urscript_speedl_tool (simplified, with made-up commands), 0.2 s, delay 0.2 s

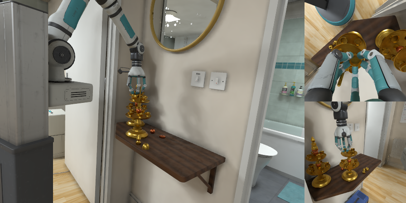R -87 124 1072, 5 100 -7, 77 0 63, 27, tips 0 -22 147, 20 -7 146, 12 18 147, -13 17 147, -19 -6 146. Base. Camera 384, 1 16 99, 100 -9 0

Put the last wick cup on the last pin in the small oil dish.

speedl(in_tool([0.004, -0.002, 0.029, 0.00, 0.00, 0.00]), a=5)
rq_move(235)
set_thumb([0.000, 0.000, 0.000])
set_index([0.000, 0.000, 0.000])
set_middle([0.000, 0.000, 0.000])
set_ring([0.000, 0.000, 0.000])
set_little([0.000, 0.000, 0.000])
set_base([0.000, 0.000, 0.00])
